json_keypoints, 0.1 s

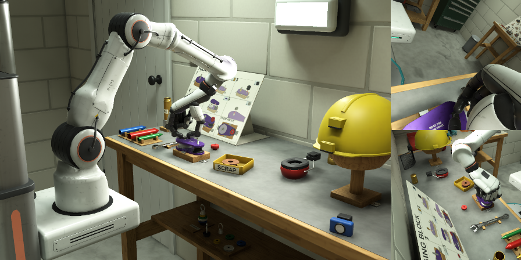R 541 107 59, 0 0 -100, -58 81 0, 1, tips 25 50 153, 25 82 157, 9 61 97, -14 57 87, -30 57 78. Base. Camera -511 -1127 533, 64 72 -26, 74 -67 -1
{"arm": {"points": [540.9, 107.1, 178.9, 546.6, 98.8, 58.9, 534.5, 115.6, 59.0], "thumb": [24.6, 50.0, 153.5], "index": [25.5, 82.4, 156.6], "middle": [9.2, 61.5, 96.8], "ring": [-13.9, 56.8, 86.8], "little": [-29.7, 56.6, 77.9]}, "base": [0.0, 0.0, 0.000]}

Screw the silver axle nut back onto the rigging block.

{"arm": {"points": [541.3, 107.1, 178.0, 546.7, 98.8, 58.0, 535.1, 115.3, 58.1], "thumb": [25.6, 56.5, 150.6], "index": [26.8, 73.4, 152.4], "middle": [9.3, 61.5, 92.8], "ring": [-13.9, 57.8, 82.9], "little": [-29.7, 57.6, 74.9]}, "base": [-0.1, -0.1, 0.000]}
